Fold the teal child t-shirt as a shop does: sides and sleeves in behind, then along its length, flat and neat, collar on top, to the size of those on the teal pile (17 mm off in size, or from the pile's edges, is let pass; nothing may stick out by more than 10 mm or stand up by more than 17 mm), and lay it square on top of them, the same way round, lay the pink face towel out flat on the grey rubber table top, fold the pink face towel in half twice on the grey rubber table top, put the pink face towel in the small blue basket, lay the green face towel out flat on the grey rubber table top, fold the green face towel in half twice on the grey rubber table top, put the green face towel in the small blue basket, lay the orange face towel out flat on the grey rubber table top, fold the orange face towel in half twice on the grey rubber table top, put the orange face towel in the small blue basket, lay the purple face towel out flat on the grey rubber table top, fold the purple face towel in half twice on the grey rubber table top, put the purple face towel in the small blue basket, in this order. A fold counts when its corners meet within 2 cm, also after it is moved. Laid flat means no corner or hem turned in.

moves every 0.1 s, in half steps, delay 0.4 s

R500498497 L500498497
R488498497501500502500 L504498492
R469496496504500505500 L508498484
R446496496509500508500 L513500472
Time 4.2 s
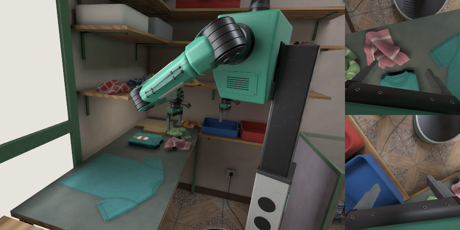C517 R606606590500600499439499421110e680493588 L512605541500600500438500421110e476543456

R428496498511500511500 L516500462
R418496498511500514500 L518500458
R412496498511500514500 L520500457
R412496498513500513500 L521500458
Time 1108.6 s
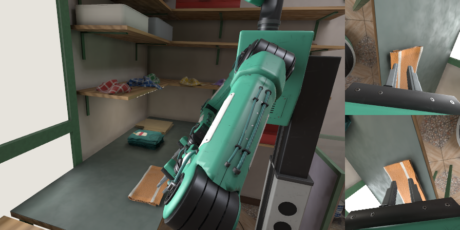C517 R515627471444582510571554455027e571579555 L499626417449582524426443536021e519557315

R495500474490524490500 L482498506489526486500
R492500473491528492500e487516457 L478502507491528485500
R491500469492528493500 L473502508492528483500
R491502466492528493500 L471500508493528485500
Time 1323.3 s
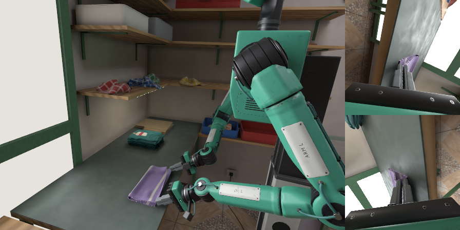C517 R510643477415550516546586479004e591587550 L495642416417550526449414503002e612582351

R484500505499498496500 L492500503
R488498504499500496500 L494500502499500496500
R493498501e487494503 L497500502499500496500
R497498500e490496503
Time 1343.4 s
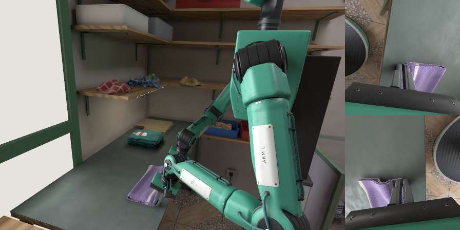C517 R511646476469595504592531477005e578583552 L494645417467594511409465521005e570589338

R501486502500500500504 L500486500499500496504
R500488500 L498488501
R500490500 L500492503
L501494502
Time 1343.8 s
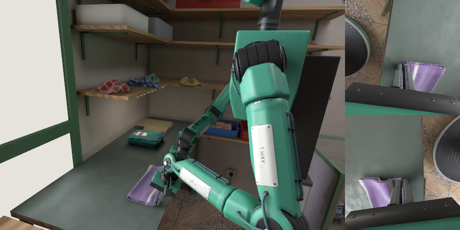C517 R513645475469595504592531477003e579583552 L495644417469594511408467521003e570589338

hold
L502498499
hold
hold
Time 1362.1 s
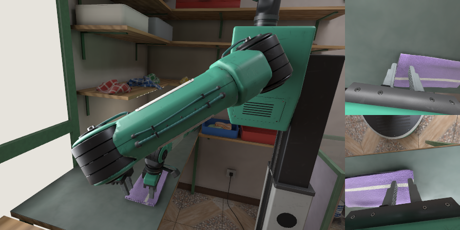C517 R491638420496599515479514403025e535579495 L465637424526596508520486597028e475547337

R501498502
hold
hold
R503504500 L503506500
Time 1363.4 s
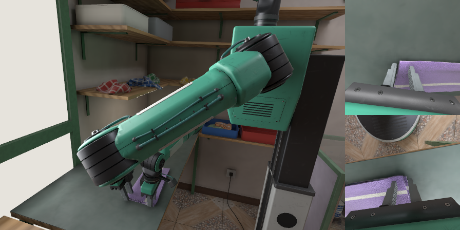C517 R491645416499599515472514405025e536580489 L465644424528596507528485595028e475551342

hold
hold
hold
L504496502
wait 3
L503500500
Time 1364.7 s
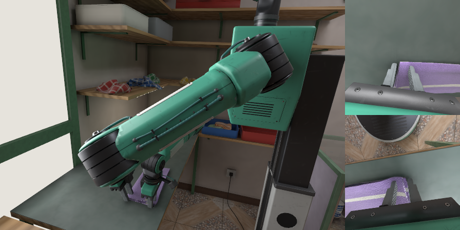C517 R491646416499599515472514405026e537581489 L465645425527596507528485595028e475551342

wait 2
R502504503502500499495 L505506504502502499495
R504504505 L506506505506502498500
R504504505502500499496 L507504509510500497493
R505506506 L507504509510500497493
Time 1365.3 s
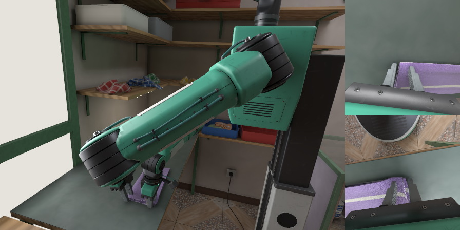C517 R491646416499599515472514405026e537581489 L465645425527596507528486595028e475551342

R505506506502502499500 L509504511515500496493
L507504512516500495493
R504504505500500500500 L507502512516500495500
L507502512515500496495
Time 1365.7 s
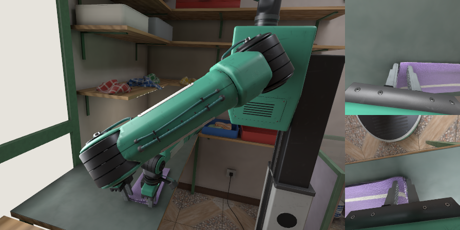C517 R491646416499599517472516405019e536581488 L465645425528596509528483594020e476552341

R504506505 L508502514510500497500
L506502508506500498497
L505502506
L506504505
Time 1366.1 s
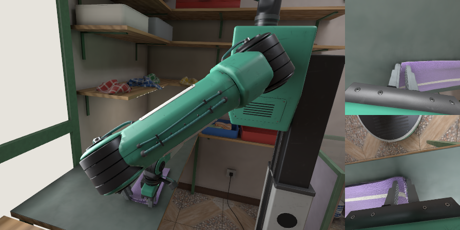C517 R491646416499598517472516405019e536581488 L465645425530594517527474593012e478553338

R503506508
L506504505500500500497
L506504505500500500504
L506504505500502500504
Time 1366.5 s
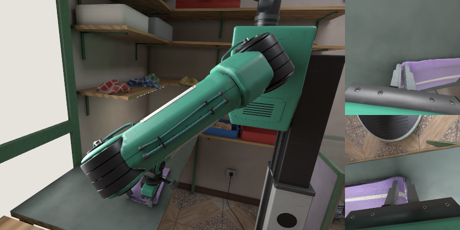C517 R491646416499599517472516405019e536581488 L465645427532592523527468591007e479553337

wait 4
R505506506496500501497
R503506508490500503500
R503506508484502505500
R503506508481502505500
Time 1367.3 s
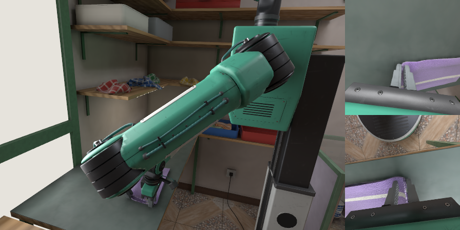C517 R491646416499599517472516405019e536581489 L465645427532592523527468591006e479553337

R503506508481500505497
R503508508481500505500
R503508508479500506500
R503510508479500506500
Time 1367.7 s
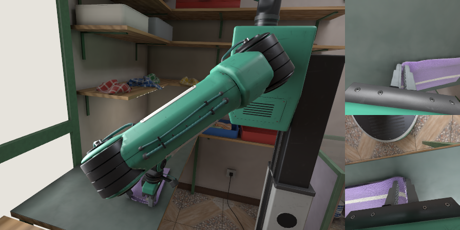C517 R491646416497599510472508404018e538582493 L465645427532592523527468591006e479553337

R503510508481502505497
R503510508481502505500
R503510508485500504500
hold
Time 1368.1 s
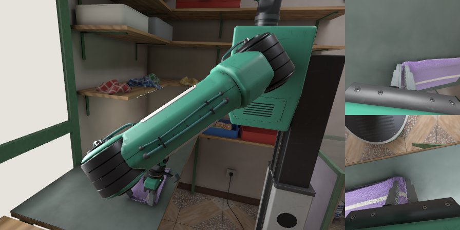C517 R491646416493600497472495404017e543584500 L465645427532592523527468591006e479553337

hold
R505510506
hold
hold
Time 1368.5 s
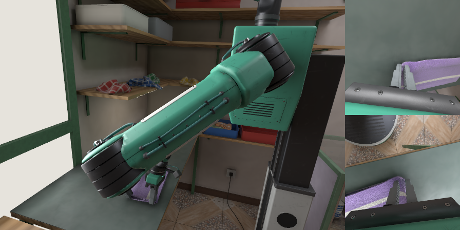C517 R491645417489598482472480406014e547586506 L465645427532592522527468591006e479553337

R505512506512502496500
R504512505525502490497
R504512505530500489496
R503512508528500491490
R505512509528502491500
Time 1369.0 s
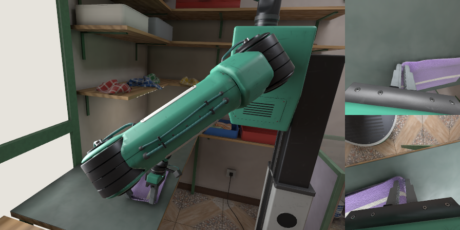C517 R492645417489598481473479406014e548586507 L465645427532592522527468591006e479553337

R503512508518502494505
hold
hold
R501498502500500500500 L501498502500500500500
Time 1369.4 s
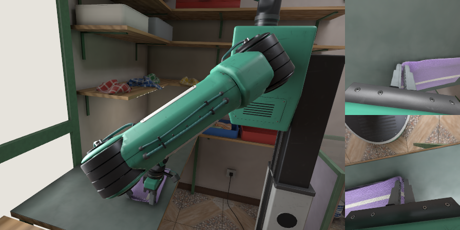C517 R492645416495600501472500404008e542584498 L465645427532592523527468591006e479553337

hold
hold
hold
L504502502
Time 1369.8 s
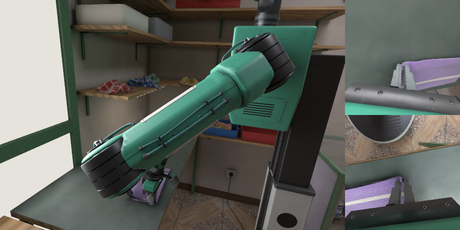C517 R492645416496600506472505404008e540583494 L465645427532592523527468591006e479553337

R502500503497500502500
R502504503490500503500
R502504503482500504497
R502504503479500506508
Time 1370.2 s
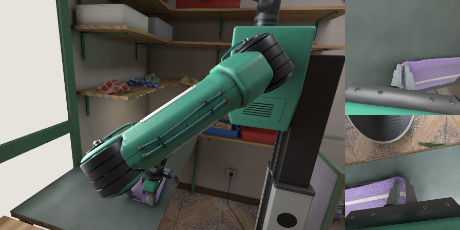C517 R491645416497600506472505404013e540583494 L465644427532592523527468591005e479553337

R502506503479500506500
R502506503479500506500
R502506503479500506508
R502508503479500506500
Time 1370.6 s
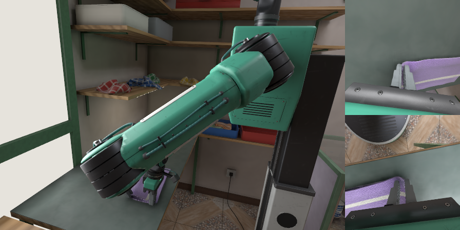C517 R491645416494600497472496404012e542584497 L465644427532592523527468591005e479553337

R502508503479500506500
R502508503478500507500
R502510503482500506500
R502510503490500503500
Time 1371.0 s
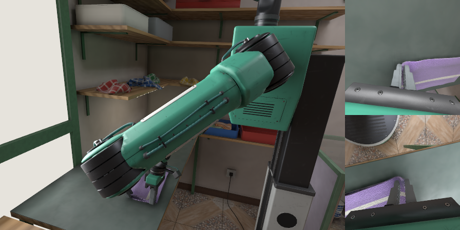C517 R491645416490598484472482406012e547586504 L465644427532592523527468591005e479553337

hold
R502510503
hold
hold
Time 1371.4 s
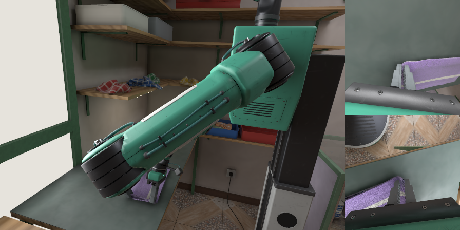C517 R492645417485594470473467409011e553588510 L465644427532592523527468591005e479553337

R502512503514500495500
R502514503528500491500
R502514503533500490500
R502514503533500490500
R502514503533500490500
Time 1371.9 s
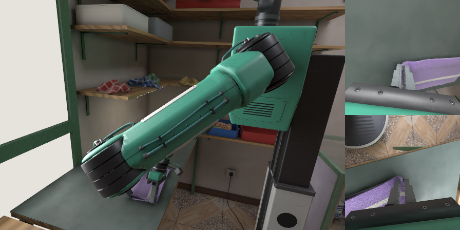C517 R492645417485594469473466410010e553588511 L465644427532592523527468591005e479553337

R504514505533500490500
R504512505531500491500
R502512506528500491500
R502512506524500492500
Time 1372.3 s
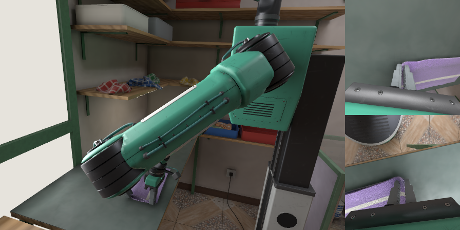C517 R491645416492599492472490405011e546586502 L465644427532592523527468591005e479553337

R504510505519500495500
R505510506510500497500
hold
R503508508502500499500
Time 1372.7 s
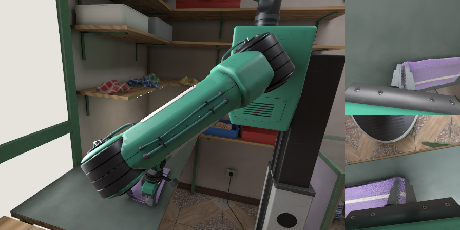C517 R491646416499599513472512405012e540583491 L465644427532592523527468591006e479553337

hold
R504508505500500500500
R504508505488500504500
R505506506475502507500
R503506508469502509507
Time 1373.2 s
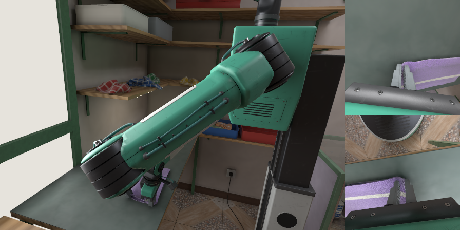C517 R491646416500598519472519406012e538582486 L465644427532592523527468591005e479553337

R503506508466500509500
R505506506465500510500
R504508505465500510500
R504508505465500510500
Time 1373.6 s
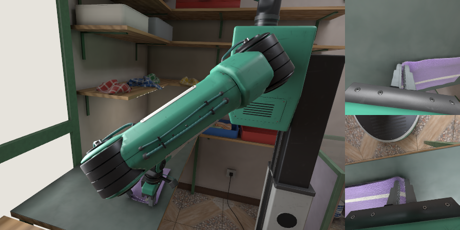C517 R491646416498599511471510405012e540583491 L465644427532592523527468591005e479553337

R504508505463500511500
R504510505463500511500
R504510505467500510500
R504512505479500506490
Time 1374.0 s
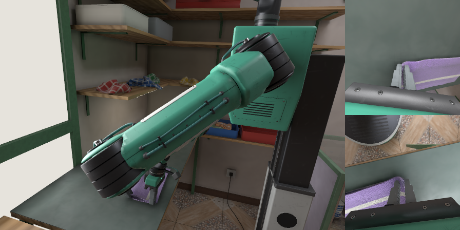C517 R491645416491599488471486405011e548587503 L465644427532592523527468591005e479553337

hold
L503502500500500500504
R500500500500500500504 L500500500
hold
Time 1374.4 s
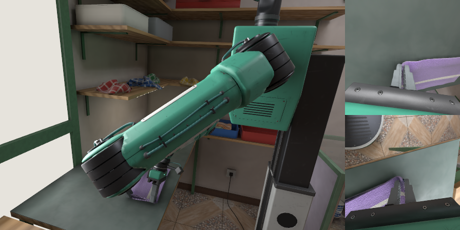C517 R492644417482590460474457414010e558590513 L465644427532592523527468591005e479553337

hold
L503500500
hold
R502502499504500499497
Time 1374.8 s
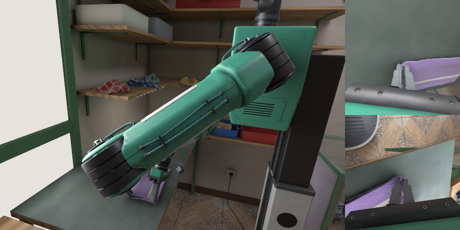C517 R492644418481588457475453415010e560590514 L465644427532592523527468591005e479553337

R502504499518500494509
R503506500530498489500
R503506500535500490500
R502504503537500489500
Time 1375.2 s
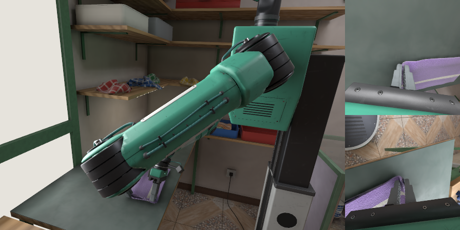C517 R492644417481588457475453415011e560590514 L465644427532592523527468591005e479553337

R502506503537500489500
R504506505537500489500
R504506505537500489500
R504508505536500487500e457478442
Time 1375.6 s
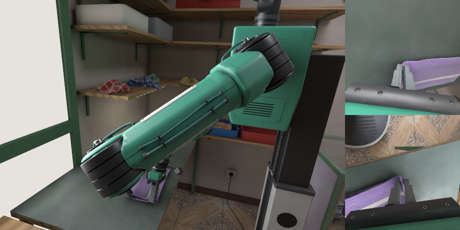C517 R492644417486595474473471408010e554589508 L465644427532592523527468591005e479553337

R504508505534500489500e460478442
R505510506530500489500
R505508506518502494500
hold
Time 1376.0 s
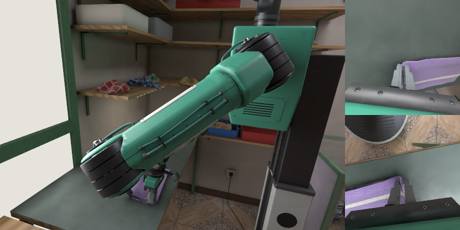C517 R491645417494600500472498404011e545586496 L465644427532592523527468591005e479553337

hold
R505504509503500498496
hold
R503506508502500499497
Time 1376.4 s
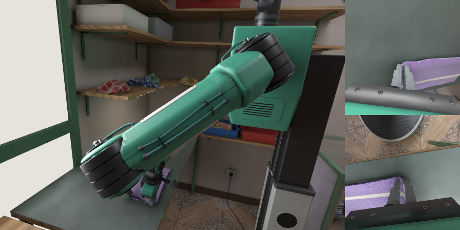C517 R491646417500598519472518406011e539583487 L465644427532592523527468591005e479553337

R503506508
R503506508502502499497
hold
hold
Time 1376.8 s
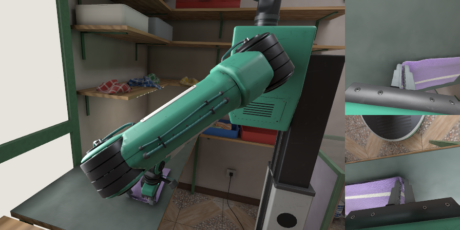C517 R492645417500598520473519406009e539582486 L465644427532592523527468591005e479553337

hold
hold
R503502508499500498500 L501496502497500502500
R505496509497500500500 L502490503494500505500
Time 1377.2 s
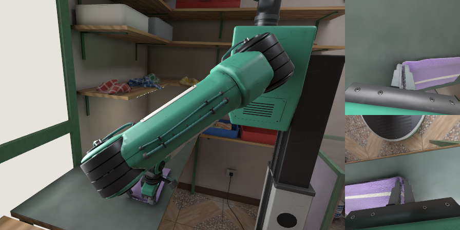C517 R492645417500598520472520406008e539582486 L465644427532592523527468591005e479553337

R504488512496500501500 L502482506489498506500
R504482512494500502500 L503478508488498507504
R505482514491500505500 L506478511486500508500
R507482515491500505500 L504480512486500508500
R506484511492500503497 L503484510491500507500
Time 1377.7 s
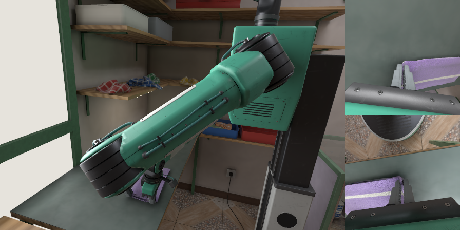C517 R492645418500598520473519406007e539583488 L465643427531592522527469591004e478552337

R505488509494500502504 L502490506492498506500
L502494503
hold
hold
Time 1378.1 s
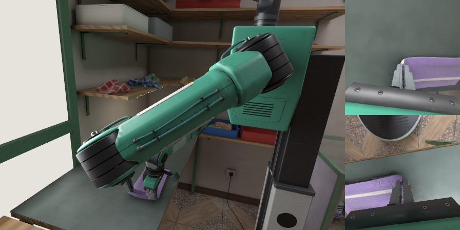C517 R492641421497599513472512405005e541584494 L466639429525596512528481594004e475550340

hold
hold
hold
hold
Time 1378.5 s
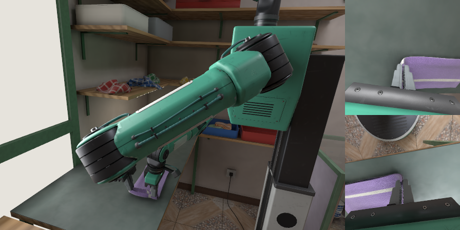C517 R493640422497599511472509404005e542584496 L466638430523597509528485595004e474549342

R504498502
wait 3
R504492505495500504500 L504490505492500503500
R506484511489500506500 L506482511485502507500
R506474518485502509500 L508474519477502510500
R507464525480502513500 L507466525471500512500
R507458528474500512500e527500570 L507458528469500512500
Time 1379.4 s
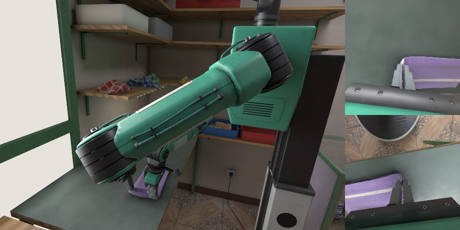C517 R493640422497599511472510404005e542584497 L466638430523597509528485595004e474549342

R508456529470500511500 L508454529467500510500
R507460528469500509500 L507458528467500510500
R505466526469500509500 L507466525469500509500
R503476520475500507500 L505474519475500507500
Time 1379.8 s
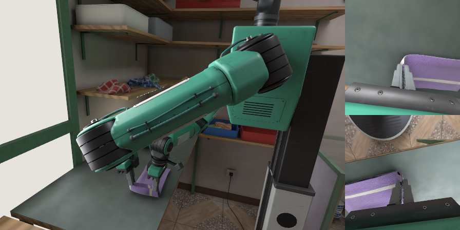C517 R494634425490599500471497404005e546585506 L467633433516598494529501596004e471547351

R501486512484500505500 L503482513482500506500
R501492504492500503500
L502498499
L502498499500500500500e498494507
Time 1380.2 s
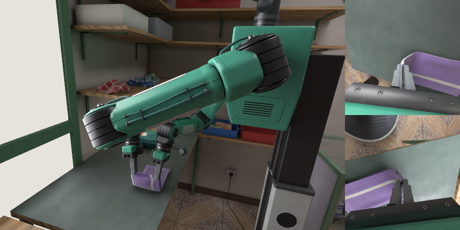C517 R494627431483597480472476407005e555585521 L468625438510596473528523593004e467543368

hold
L503498500
hold
hold
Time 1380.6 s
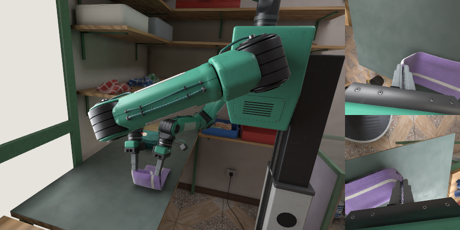C517 R495624433480593470473466410005e558585525 L468622441507593463527534590004e467542373

R500498497 L502500499
hold
hold
L502498499
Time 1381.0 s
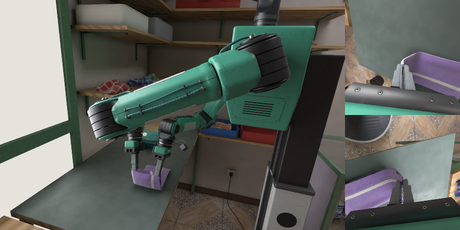C517 R495624433480594471473466410005e558585525 L468622441507593463527534590004e466541374

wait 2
B500496500
B501483500
B501468500
R505498509 B501456500
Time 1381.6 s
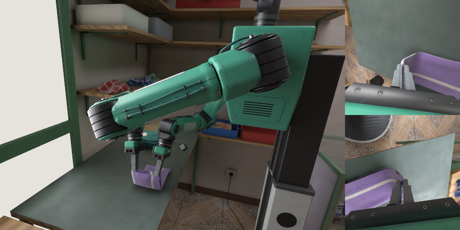C517 R494624433480594471473466410005e558585525 L468622441507593463527534590004e466541374

B501452500
B502457500
B501470500
R497500487500500500500 B501486500
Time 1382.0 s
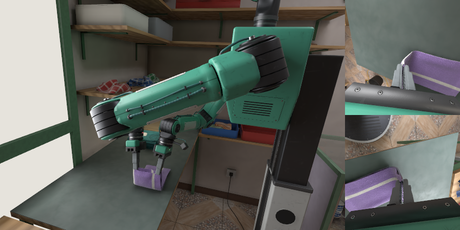C517 R495624436481594471473467410005e560585532 L469623444507593464527533590004e468541380

hold
hold
hold
hold
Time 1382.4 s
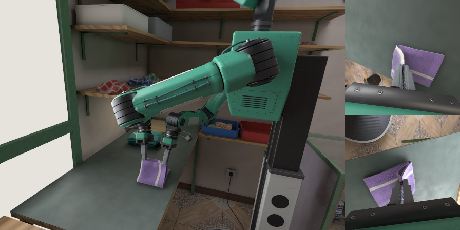C517 R502624459480593470473465410005e565586549 L476622467507592462527535590004e474541398

L505498506
hold
hold
hold
